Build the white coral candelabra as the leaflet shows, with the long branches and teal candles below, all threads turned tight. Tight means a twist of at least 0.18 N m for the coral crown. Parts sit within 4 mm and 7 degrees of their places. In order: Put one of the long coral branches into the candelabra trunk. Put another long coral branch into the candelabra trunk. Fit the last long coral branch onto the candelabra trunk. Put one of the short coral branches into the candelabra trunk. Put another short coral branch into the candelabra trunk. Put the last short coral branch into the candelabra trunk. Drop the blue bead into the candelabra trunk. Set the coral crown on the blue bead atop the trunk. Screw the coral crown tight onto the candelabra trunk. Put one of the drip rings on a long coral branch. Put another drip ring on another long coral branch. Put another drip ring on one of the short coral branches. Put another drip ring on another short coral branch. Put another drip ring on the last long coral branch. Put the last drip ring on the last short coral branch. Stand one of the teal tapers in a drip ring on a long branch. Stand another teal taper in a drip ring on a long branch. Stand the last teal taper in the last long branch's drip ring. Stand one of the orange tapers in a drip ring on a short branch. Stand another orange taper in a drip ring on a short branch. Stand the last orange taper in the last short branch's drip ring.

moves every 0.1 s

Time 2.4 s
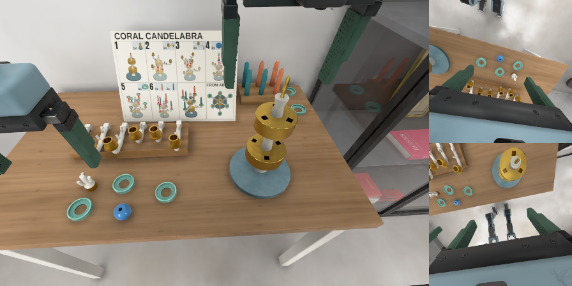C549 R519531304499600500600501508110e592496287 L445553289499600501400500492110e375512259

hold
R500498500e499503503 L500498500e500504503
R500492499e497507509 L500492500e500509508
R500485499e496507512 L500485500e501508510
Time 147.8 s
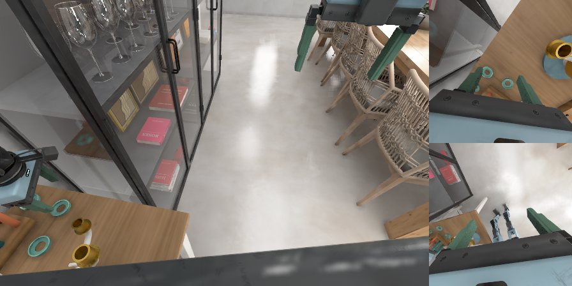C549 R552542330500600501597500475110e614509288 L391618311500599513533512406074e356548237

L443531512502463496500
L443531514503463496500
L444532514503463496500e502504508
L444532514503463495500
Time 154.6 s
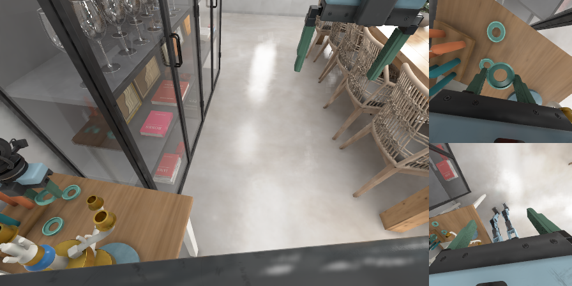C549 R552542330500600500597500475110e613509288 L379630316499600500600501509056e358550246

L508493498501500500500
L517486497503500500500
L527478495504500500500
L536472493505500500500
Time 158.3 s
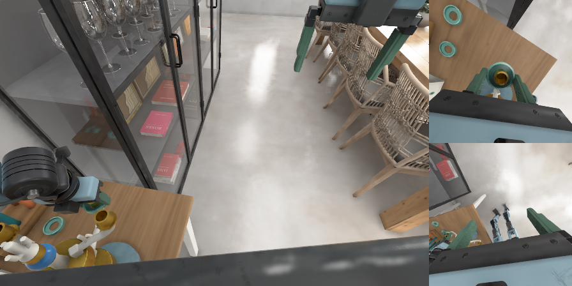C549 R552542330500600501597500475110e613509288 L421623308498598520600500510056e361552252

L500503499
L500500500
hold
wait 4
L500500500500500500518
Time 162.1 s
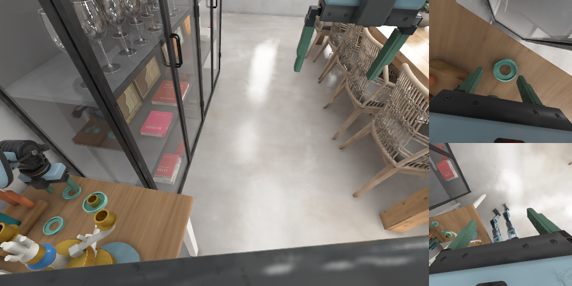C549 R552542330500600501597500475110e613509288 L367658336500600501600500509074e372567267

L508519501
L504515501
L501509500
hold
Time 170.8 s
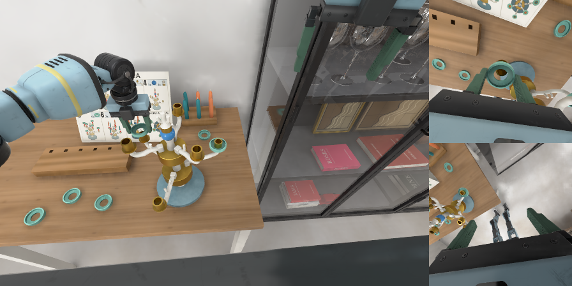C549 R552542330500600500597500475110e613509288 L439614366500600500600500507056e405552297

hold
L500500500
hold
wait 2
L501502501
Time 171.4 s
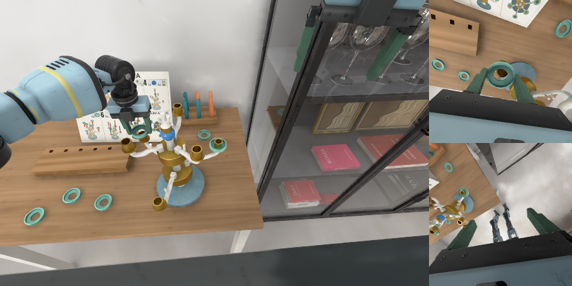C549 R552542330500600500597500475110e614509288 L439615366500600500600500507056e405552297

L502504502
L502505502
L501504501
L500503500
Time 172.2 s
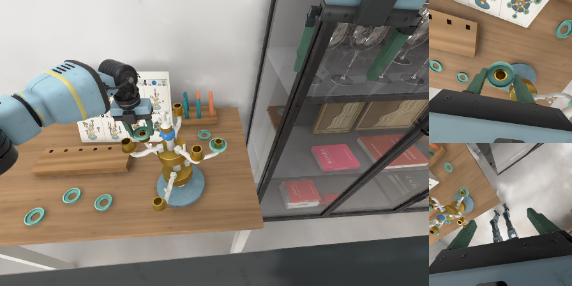C549 R552542330500600500597500475110e614509288 L440618367501600500600499507056e406554298

L500505500
L500505500
L501506499
L501506500
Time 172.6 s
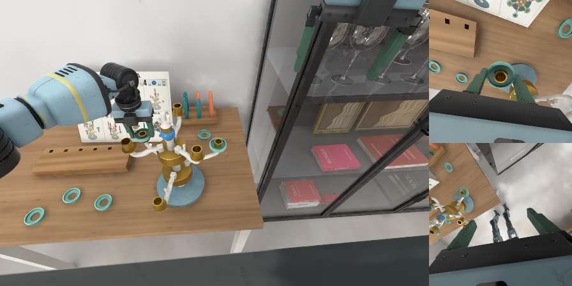C549 R552542330500600500597500475110e614509288 L440620367500600500600500507056e406555298

L500506500
L499505500
L499505500
L500504500
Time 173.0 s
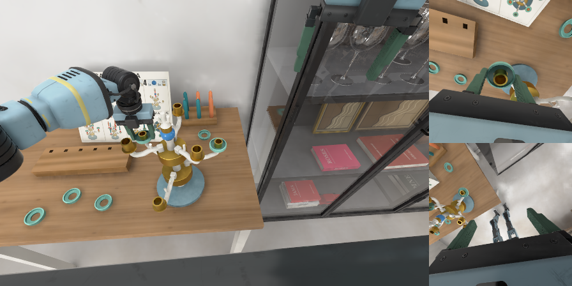C549 R552542330500600500597500475110e614509288 L440623367501600500600499507056e407556298

hold
hold
L500500500500500501519
hold
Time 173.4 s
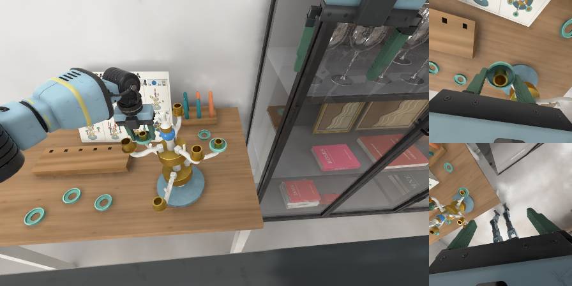C549 R552542330500600500597500475110e614509288 L440623367500600500600500507062e407556298

L500500500500500500500
hold
L500497500
L500488500
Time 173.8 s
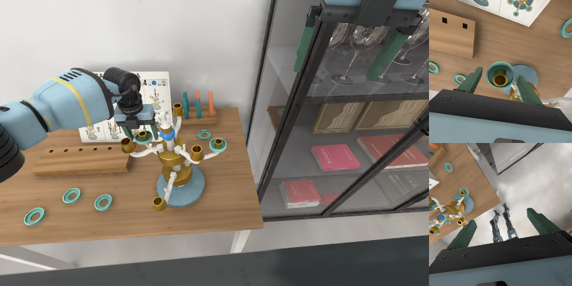C549 R552542330500600500597500475110e614509288 L440623367500600500600500507075e407556298

L499478500
L496469498
L486471493500501500500
L467484484500503500500
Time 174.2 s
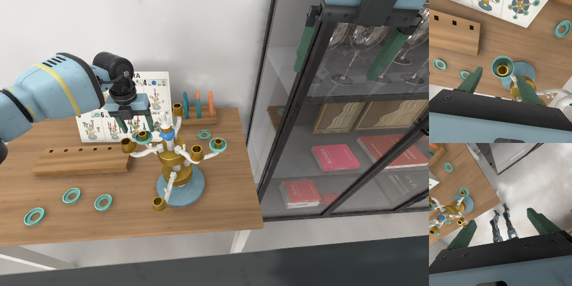C549 R552542330500600501597500475110e613509288 L438612365500600500600500507075e402551296

L451501475499505500500
L444511472499506500500
L444518472500505500500
L446523472500505500500
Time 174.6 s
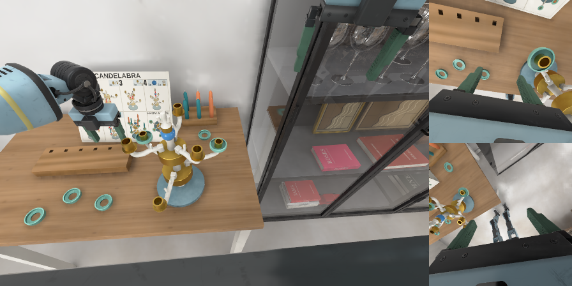C549 R552542330500600500597500475110e614509288 L415615355500600500600500499075e384552284

L448528473500506500500e469506469
L450532475500506500500
L452537476499505500500
L454539477500505500500
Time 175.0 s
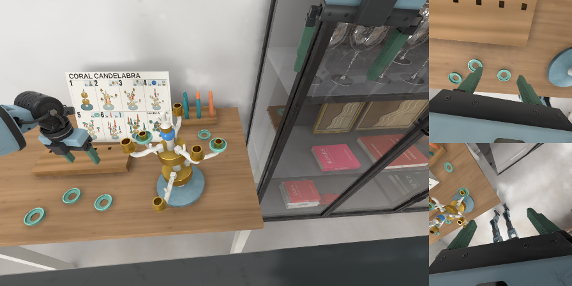C549 R552542330500600500597500475110e614509288 L394629344500600500600500491075e372555272

L455541477500505500500
L456541478500505500500
L460539480500505501500
L469533485500504501500
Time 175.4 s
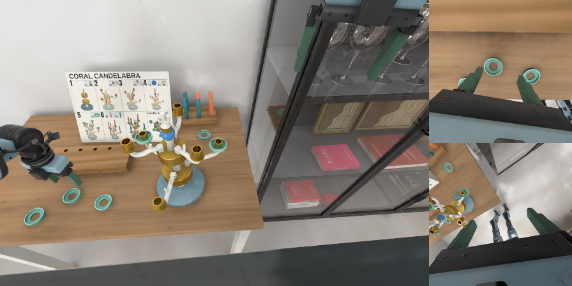C549 R552542330500600501597500475110e614509288 L375646335500600500599500483075e368561264

L480527490
L491521495500501500500
L497515499
L499507500
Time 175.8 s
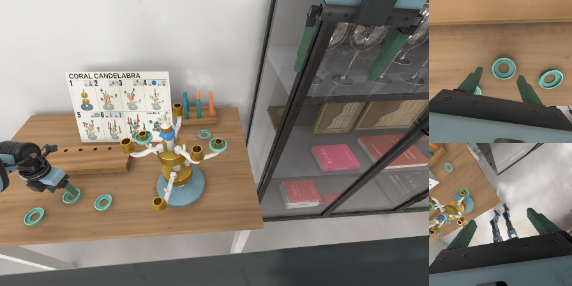C549 R552542330500600501597500475110e614509288 L369656332500600500598500481075e369565264

L500502500
hold
hold
hold
L504509500
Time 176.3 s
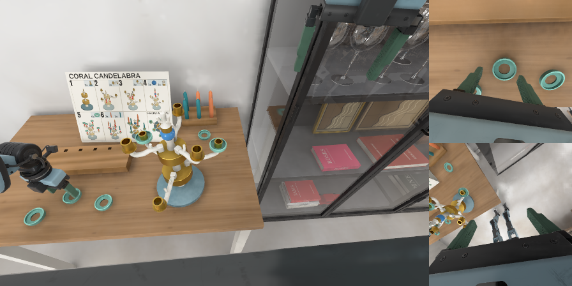C549 R552542330500600500597500475110e614509288 L369656332499600500598500481075e370566264

L508517500501500500500
L507519500
L502515501
L501509500
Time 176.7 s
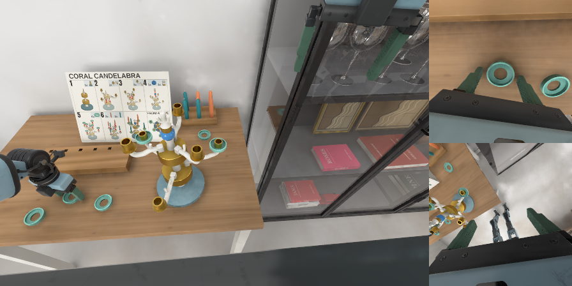C549 R552542330500600500597500475110e613509288 L372663332500600500598501481075e372569265

L500503500
hold
hold
L500500500500500500475
hold
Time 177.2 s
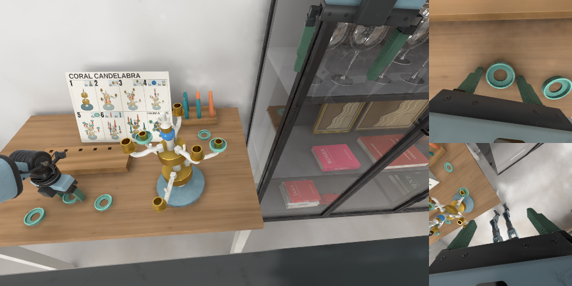C549 R552542330500600500597500475110e614509288 L372664332500600501598501481075e372570265

hold
hold
hold
hold
L500498500
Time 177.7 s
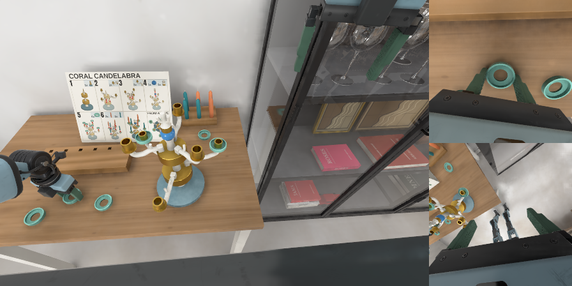C549 R552542330500600500597500475110e614509288 L372664332500600501598501481056e372570265

L501489500
L502478500
L507464501e489478493
L513453501
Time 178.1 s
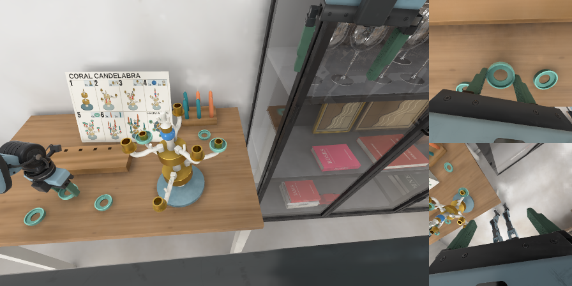C549 R552542330500600500597500475110e614509288 L374653333499600501598501481056e369565263

L522446501499500499500
L528446500
L531445501
L531444502
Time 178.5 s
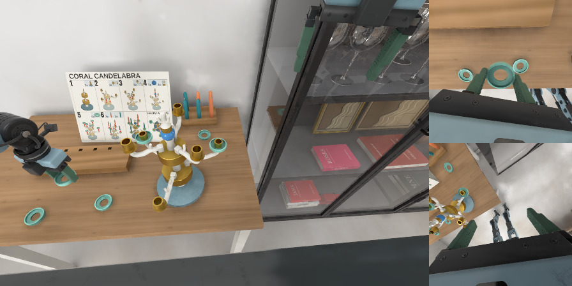C549 R552542330500600500597500475110e613509288 L385629333500600500598500481056e365555260

L532444502
L532445502
L535446501e503481509
L538447502500500499500e506480513
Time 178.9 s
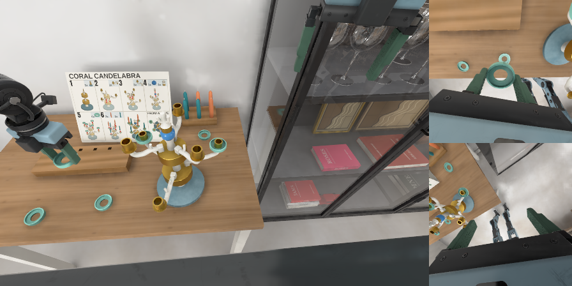C549 R552542330500600500597500475110e614509288 L399605333500600501598501481056e365547262

L541451502e509482516
L544454502
L550462502
L555469502
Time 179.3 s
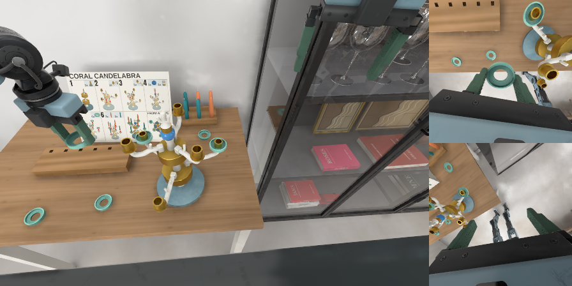C549 R552542330500600500597500475110e614509288 L419587333500600501598500481056e370540271

L558479502
L557487502
L549497501e525495525
L537504501e520497518
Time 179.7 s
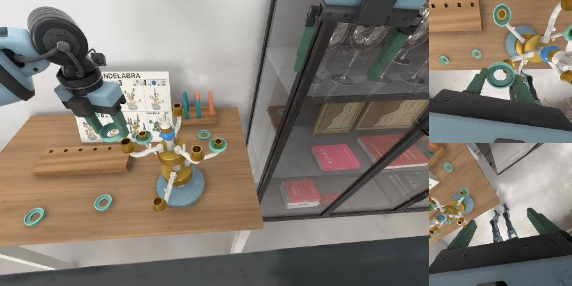C549 R552542330500600500597500475110e613509288 L442583333500600500598500481056e381537283

L520511500
L507513500
L501510500
hold
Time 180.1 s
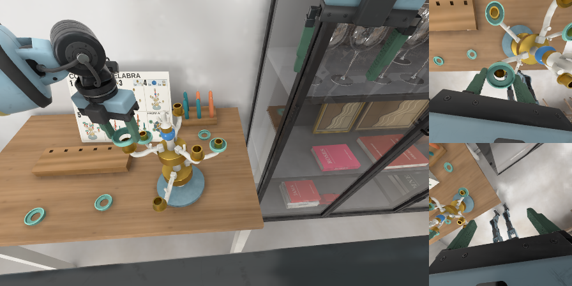C549 R552542330500600500597500475110e614509288 L445587333500600500598500481056e385539285

L500500500
hold
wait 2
L499501500
L499503499
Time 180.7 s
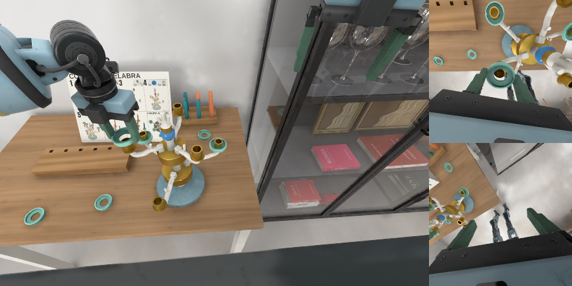C549 R552542330500600500597500475110e613509288 L445587333500600500598500481056e384539285

L498505499
L498505499
L499505500
L500504500
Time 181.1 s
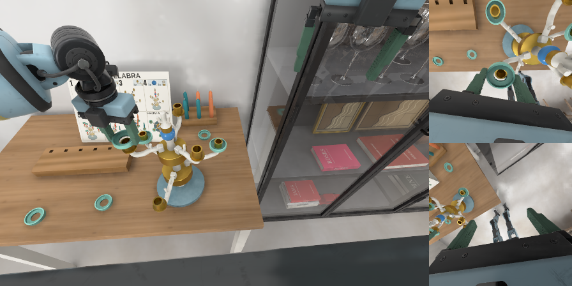C549 R552542330500600500597500475110e614509288 L445589333500600500598500481056e384540285

L501503500
L501503500
L500504500
L500505500
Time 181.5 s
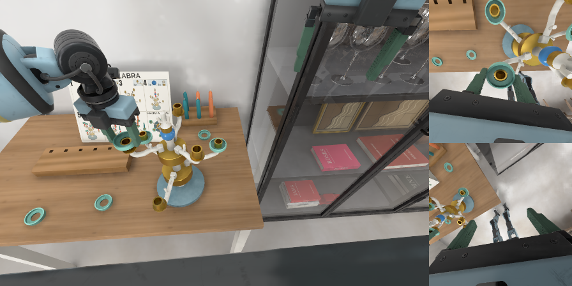C549 R552542330500600500597500475110e613509288 L445591333500600500598500481056e384541285

L500505500
L500505500
L500505500
L500506500
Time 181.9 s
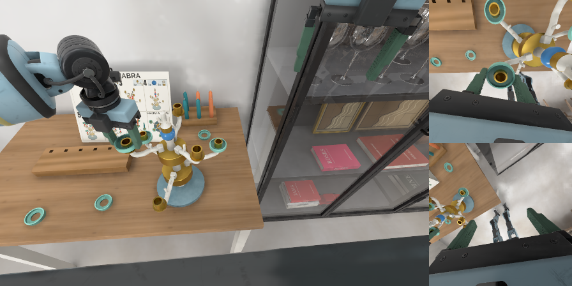C549 R552542330500600500597500475110e613509288 L445593333500600500598500481056e384542285

L500506500
L500506500
L501505500
L501504500
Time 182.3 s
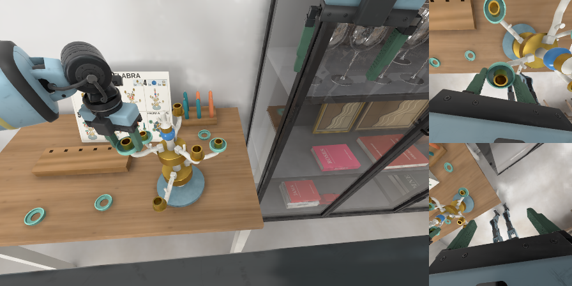C549 R552542330500600500597500475110e613509288 L445595333500600500598500481056e384543285

hold
hold
L500500500499500500518
hold
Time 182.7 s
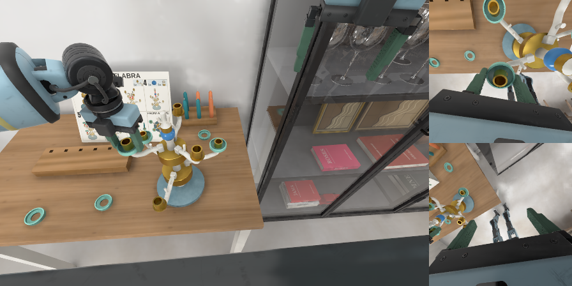C549 R552542330500600500597500475110e613509288 L445596333500600500598500481059e384543285

L500500500500500500500
hold
hold
L500494500
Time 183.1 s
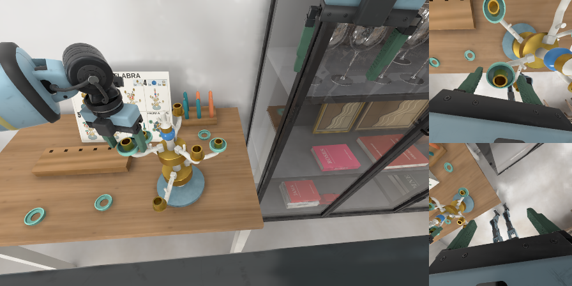C549 R552542330500600500597500475110e613509288 L445596333500600500598500481074e384543285

L500485500
L497475500
L493468500
L478474497
